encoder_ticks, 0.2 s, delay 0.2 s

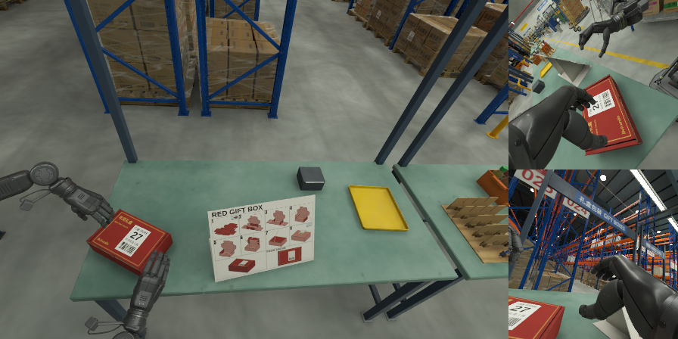R joints 20 42 -64 134 -63 -71 104, 421 -111 187, 88 24 -41, 46 -28 84, 68, tips 15 5 124, 21 88 126, 4 88 126, -13 89 122, -27 88 110. L joints 97 41 -95 79 126 -69 -61, 510 149 201, 0 0 -100, 4 100 0, 67, tips 15 -6 125, 22 -88 126, 4 -88 126, -12 -89 122, -28 -90 109. Torso joints 314. Base. Camera 129 -437 1014, 70 8 -71, 20 -97 9
2276,2525,1320,3574,1336,1238,3229,68,15,5,124,21,88,126,4,88,126,-13,89,122,-27,88,110,3153,2513,967,2945,3482,1263,1358,67,15,-6,125,22,-88,126,4,-88,126,-12,-89,122,-28,-90,109,314,0,0,2048

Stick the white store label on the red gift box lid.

done
